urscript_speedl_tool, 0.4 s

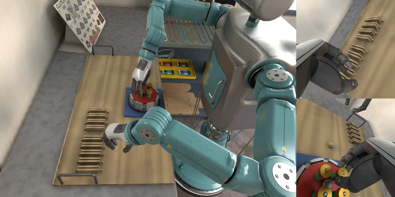R 15 592 619, 1 100 0, -52 1 -85, 16, tips 14 30 124, 25 60 125, 6 62 125. L -45 577 337, 0 100 -1, 91 0 -41, 25, tips 15 -27 124, 24 -67 125, 6 -67 125. Base. Camera 1552, 6 72 69, 100 -8 0

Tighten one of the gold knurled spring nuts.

speedl(in_tool([0.000, 0.000, 0.000, 0.00, 0.00, 1.74]), a=5) # right
rq_move(255) # right
set_thumb([0.007, 0.010, -0.005]) # right
set_index([-0.002, -0.002, 0.001]) # right
set_middle([0.000, -0.003, -0.001]) # right
speedl(in_tool([0.000, 0.000, 0.000, 0.00, 0.00, 0.00]), a=5) # left
rq_move(187) # left
set_thumb([0.000, 0.000, 0.000]) # left
set_index([0.000, 0.000, 0.000]) # left
set_middle([0.000, 0.000, 0.000]) # left
set_base([0.000, 0.000, 0.000])
